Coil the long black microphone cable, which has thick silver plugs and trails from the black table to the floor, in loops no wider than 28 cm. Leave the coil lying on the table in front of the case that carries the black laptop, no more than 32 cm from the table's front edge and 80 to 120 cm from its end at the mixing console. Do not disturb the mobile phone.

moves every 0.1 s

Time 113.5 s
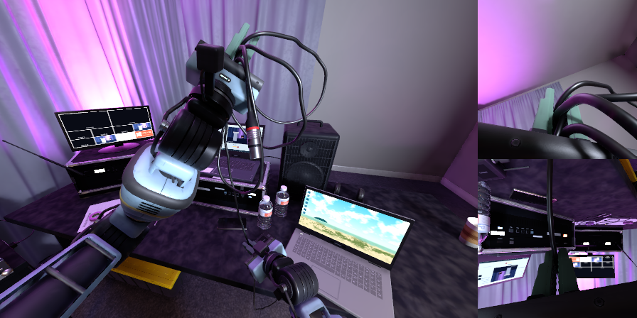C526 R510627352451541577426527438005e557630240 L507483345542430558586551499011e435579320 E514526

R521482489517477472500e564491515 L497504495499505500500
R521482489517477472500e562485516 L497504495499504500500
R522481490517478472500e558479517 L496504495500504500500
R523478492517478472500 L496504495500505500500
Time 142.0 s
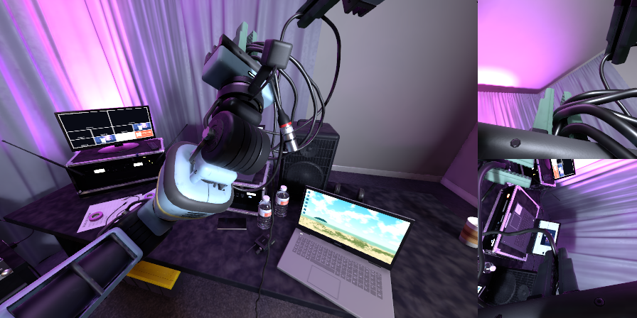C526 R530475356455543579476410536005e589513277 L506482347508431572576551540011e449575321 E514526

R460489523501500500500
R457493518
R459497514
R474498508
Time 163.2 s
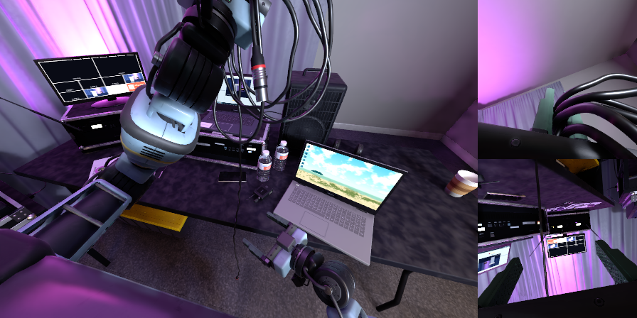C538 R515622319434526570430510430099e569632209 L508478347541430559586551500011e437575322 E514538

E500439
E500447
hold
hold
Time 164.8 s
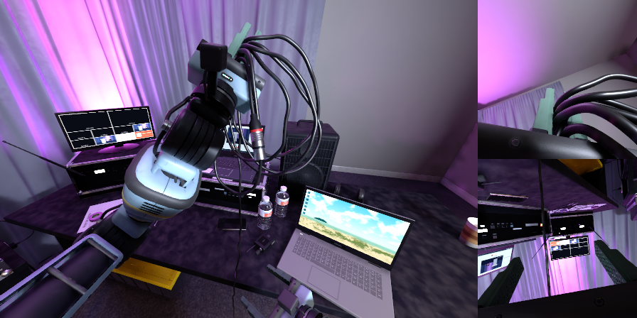C525 R512625324437529572427510432089e566636211 L508482346541430559586551500011e436579321 E514526

R479495545494508493500e462496544
R480497543494508494477e473492544
R481499538496506495500e487491541
R482503533497504496476e498491536
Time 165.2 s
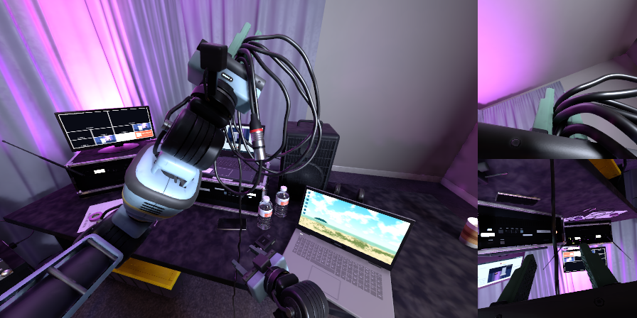C525 R504624342447540575422512439052e554633230 L508482346541431559586551500011e436579320 E514526

R483508528e497491528
R484510524500501500500e499492521
R490508513e502495512
hold
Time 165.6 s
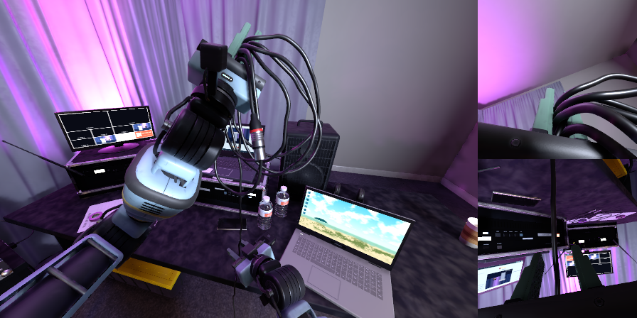C525 R499628350449541576421513440038e554630240 L508482346541430559586551500011e437579320 E514526

hold
R500500500500500500462
R500500500
hold
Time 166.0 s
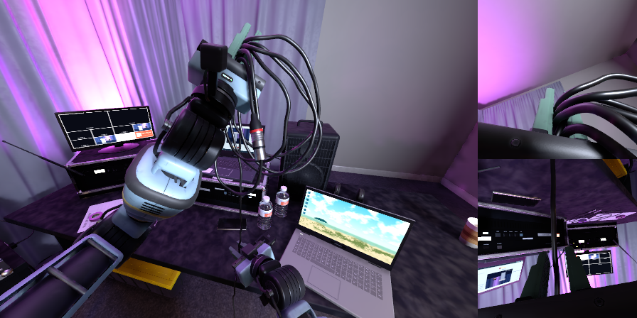C525 R499628350449540576421513440015e554630240 L508483346541430559586551500011e436579320 E514526

hold
hold
hold
hold
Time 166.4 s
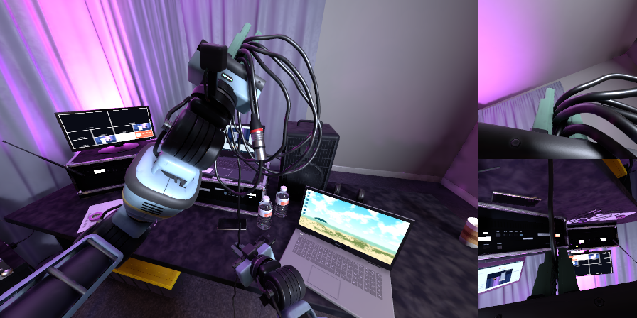C525 R499628350449540576421513440005e554630240 L508483346541430559586551500011e436579320 E514526

hold
hold
hold
R515492498508491487500e517500504
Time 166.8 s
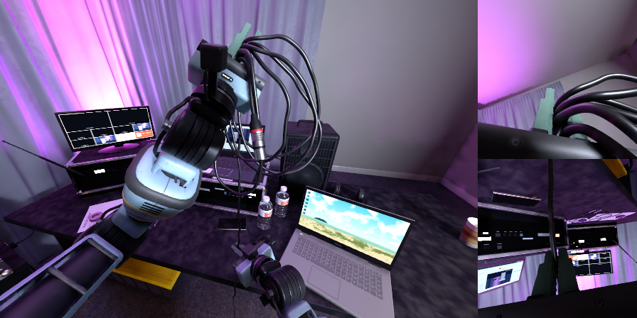C525 R499628350448541575423515438005e554630240 L508483346541430559586551500011e436579320 E514526

R530485495516482475500e544497511
R536481494518479471500e561491516
R535481494519479471500e570481520
R534479495518479471500e569473520
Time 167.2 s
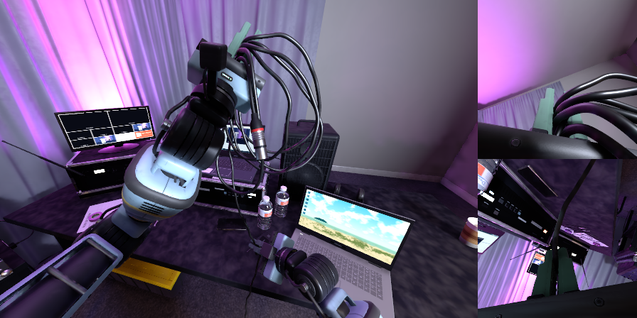C525 R515619347445544570461561431005e578626246 L508482346541430559586551500011e436579320 E514526

R535476497516479472500e561467519
R535470499514479473500e553462521
R534465500513480474500e546458521
R534462501512480475500
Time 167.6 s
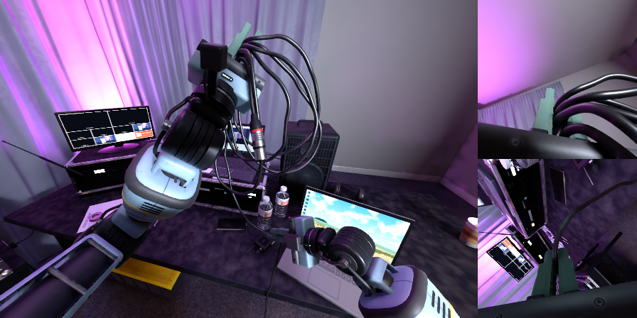C525 R530606347444553563511580442005e602610255 L508482346541430559586551500011e436579320 E514526

R535460503512480475500
R535461503512480475500
R534460502512480476500
R532459502512481477500
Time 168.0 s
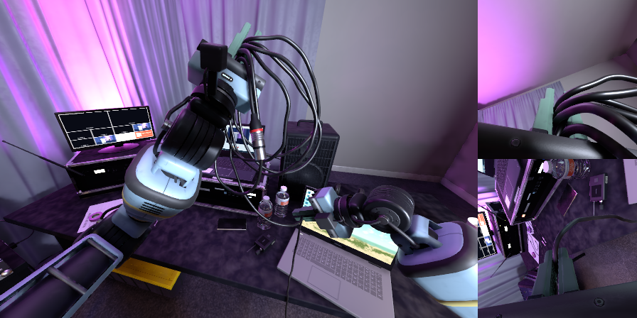C525 R546588348448563557555576466005e615590261 L508482346541430559586551500011e436579320 E514526

R530457503514481478500
R525454502515480479500
R521451501516480481500
R517449501517479483500
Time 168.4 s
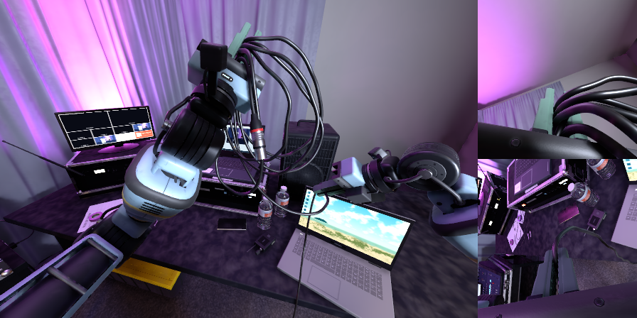C525 R557567349451566556581559502005e620575264 L508482346541430559586551500011e436579320 E514526

R517449501517479483500
R517449501518480483500
R516449503518480483500
R511451509518480483500
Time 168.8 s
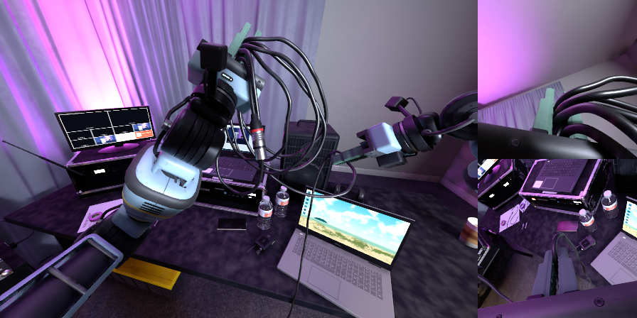C525 R564545350450564558586530541005e621561267 L508482346541430559586551500011e436579321 E514526

R505451516520480483500
R500453522521480482500
R496453526522481482500
R494453528522481482500
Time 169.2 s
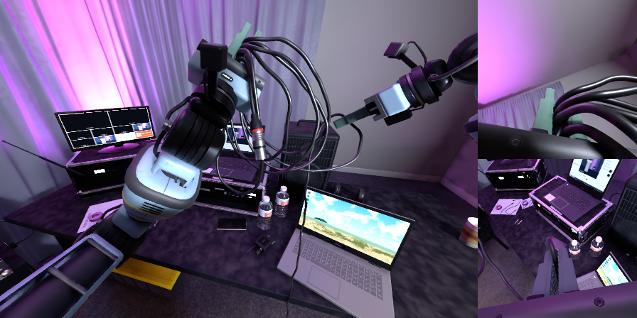C525 R563524360449560562572491569005e614547274 L508482346541430559586551500011e436579320 E514526

R492453527522481482500
R485455523522482482500
R478457518522484483500
R471457514521485483500
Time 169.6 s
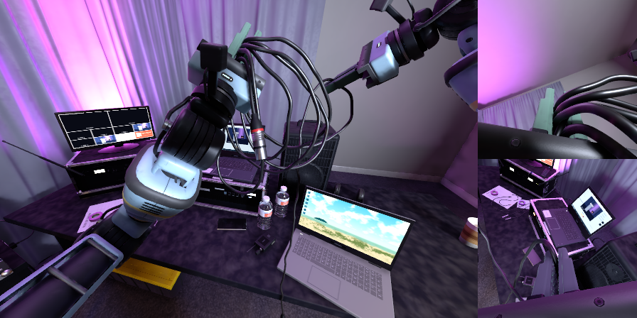C525 R556504369447554566544451575005e600531280 L508482346541430559586551500011e436579320 E514526

R467458511521485483500
R465459509520485483500
R464460508519486484500 L500500500499499500500
R462465501518489484500 L499500501499493500500
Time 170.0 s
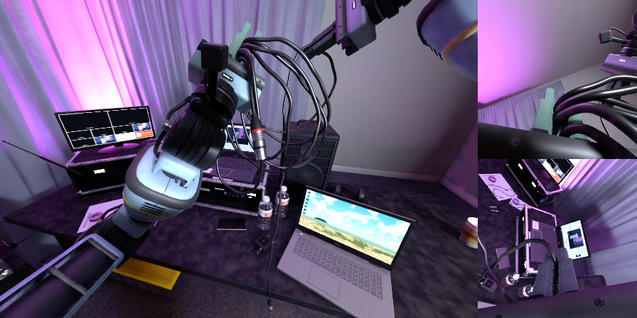C525 R540486373445548568512424563005e582515281 L508483346539431560586551502011e437579320 E514526

R460472494517492483500 L498499501500487500500e509495502
R458477488516495484500 L498499501500485500500
R456480484515497485500 L498499501500484500500
R455482482514498485500 L497500502499484500500
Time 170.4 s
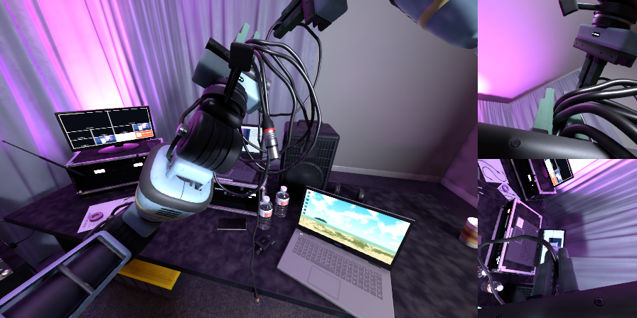C525 R521476367452544576487411544005e573508279 L507483346525431568583551521011e442577321 E514526

R457483483513498486500 L497499501500484500500
R473490489508499491500 L497499500500483499500
L498500501500484499500
L500500501500491500500
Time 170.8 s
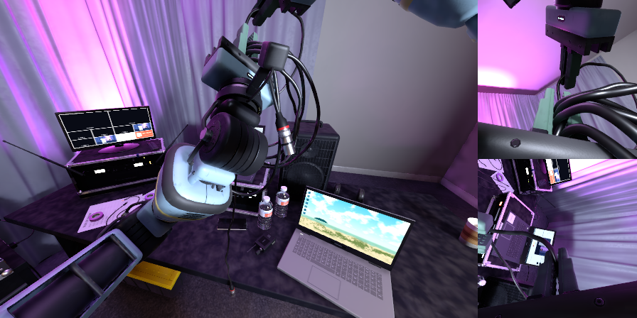C525 R512473364456542579476409535005e568505278 L506483347510431572576551539011e449576321 E514526

L500499501500497500500
hold
R498499499
hold
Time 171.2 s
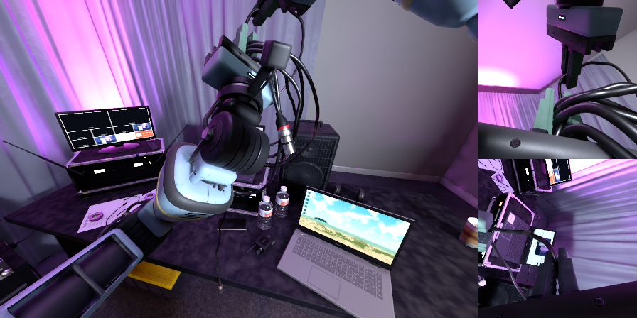C525 R512472364456542579476409535005e569505278 L506482347509431572576551540011e450576321 E514526

L501500500
R501500500
hold
hold
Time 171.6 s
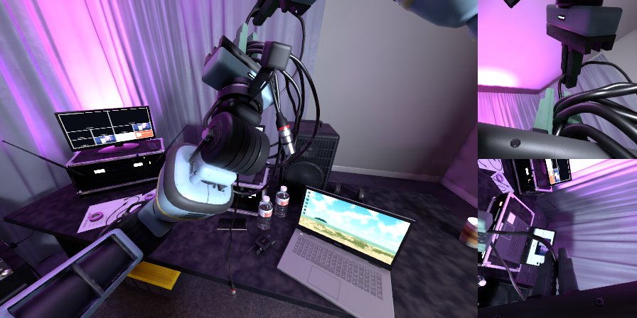C525 R512472364456542579476409535005e568505278 L506483347509431572576551540011e450576321 E514526

hold
hold
hold
hold
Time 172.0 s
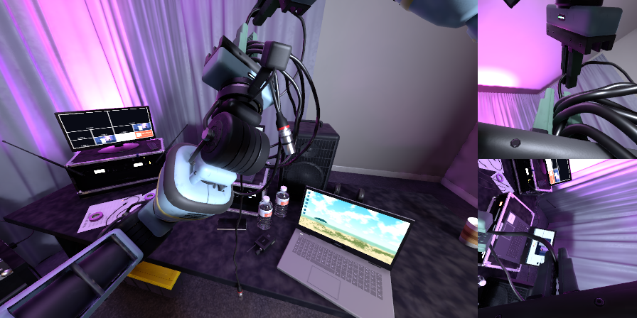C525 R512473364456542579476409535005e568505278 L506483347509431572576551540011e450576321 E514526

hold
hold
hold
hold
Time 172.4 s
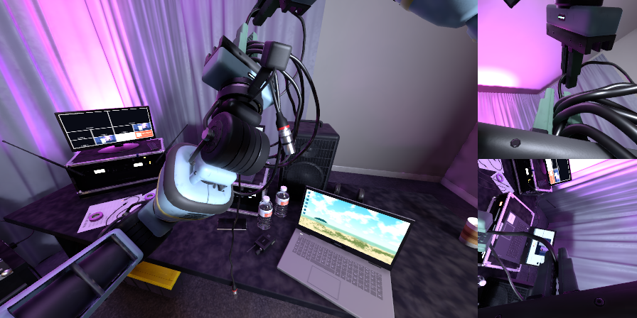C525 R512472364456542579476409535005e568505278 L506483347509431572576551540011e450576321 E514526

hold
hold
hold
hold
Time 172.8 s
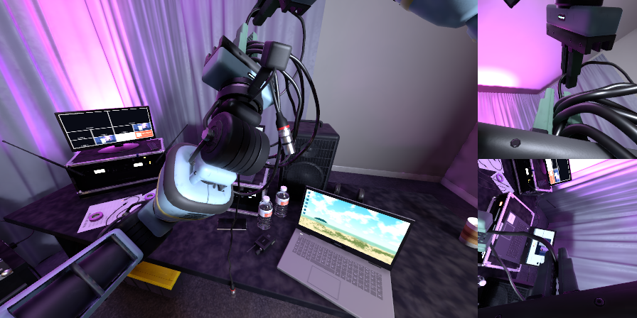C525 R512472364456542579476409535005e568505278 L506483347509431572576551540011e450576321 E514526

hold
R503499489
R506499479 L500499500500500500540
R506500481 L501499499500500500540
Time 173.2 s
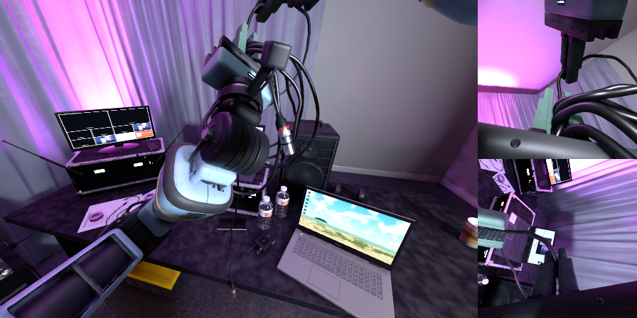C525 R514472358456542579476409535005e573506277 L506482347509431572576552540020e449576321 E514526

R502501487 L500499499500499499540
R498500481e510504501 L499500500500499499534
R496500471
R497500466 L500499500
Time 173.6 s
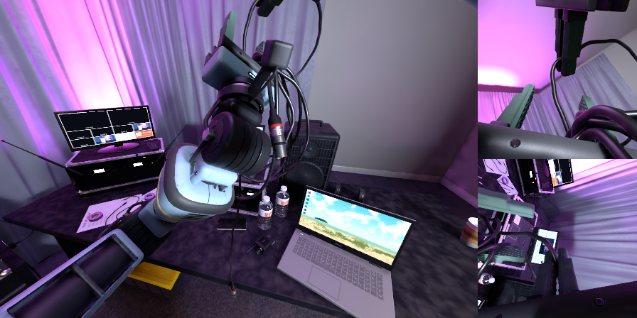C525 R513472348456542579477409535005e579507277 L506482346508431572576551540062e450576320 E514526

R498501466500501499500
R501511476500504498500
R505522487500507496500 L499500501500500500500
R508530495501510494500
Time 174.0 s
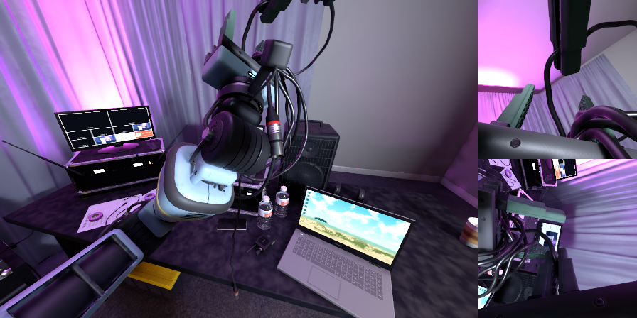C525 R514479339464543583475410536005e586508275 L506482346509431572576551541062e450576321 E514526

R509530498501511494500
R506519498501507496500
L500499499
hold
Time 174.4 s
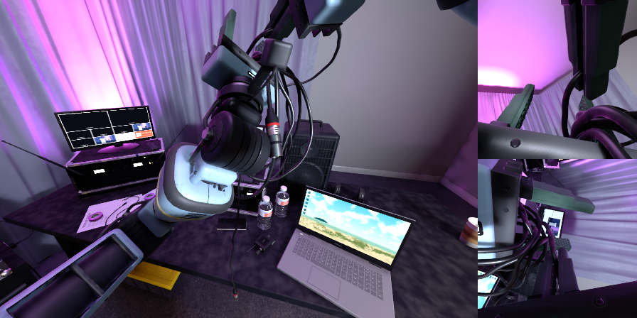C525 R516486339473543586474411537005e589510275 L506482346509431571576551541062e450576321 E514526

L500500500500500500460
R500500500 L500499500500500500460
L500499500500500500460
L500499500500500500460
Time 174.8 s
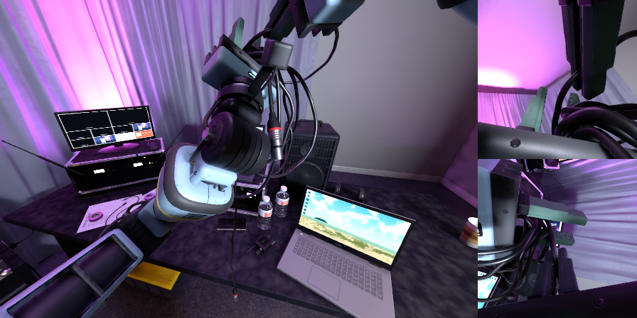C525 R515485338473543586474411537005e589510275 L506482346509431571576551540022e450576321 E514526

L499499500500500500471
Le498496500
L499498500
hold
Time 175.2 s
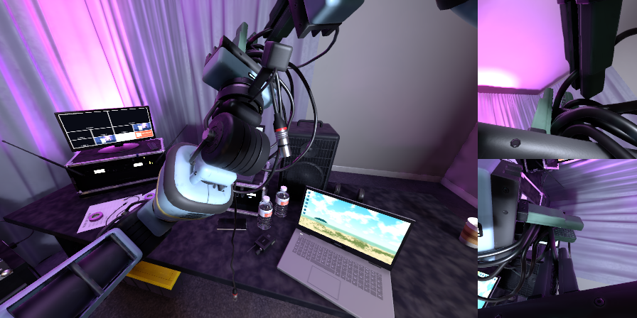C525 R515486339473543586474411537005e589510275 L506483347509431571576551540014e449576321 E514526

hold
hold
hold
hold
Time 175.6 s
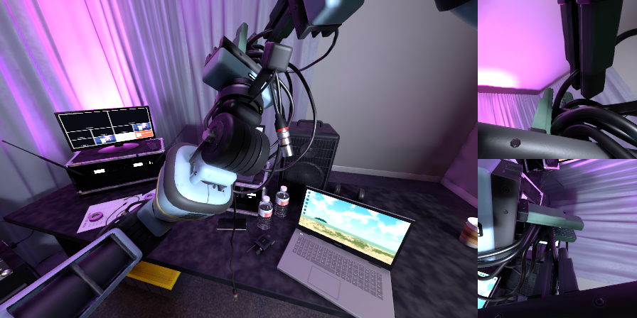C525 R515486339473543586474411537005e589510275 L506483347509431571576552540014e449576321 E514526

hold
hold
hold
hold
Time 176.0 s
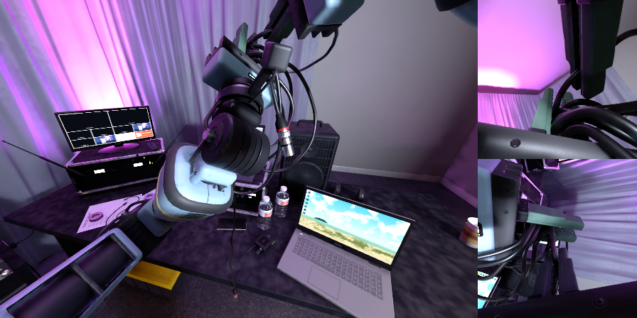C525 R515486339473543586474411537005e589510275 L506483347509431571576551540013e449576321 E514526

hold
hold
hold
hold
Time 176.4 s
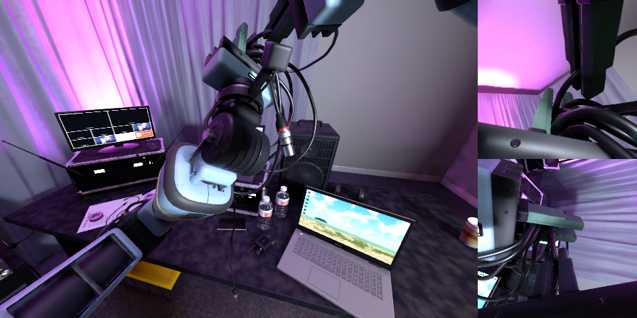C525 R515486339473543586474411537005e589510275 L506483347509431571576551540013e449576321 E514526

hold
hold
R501500500500500500526
hold
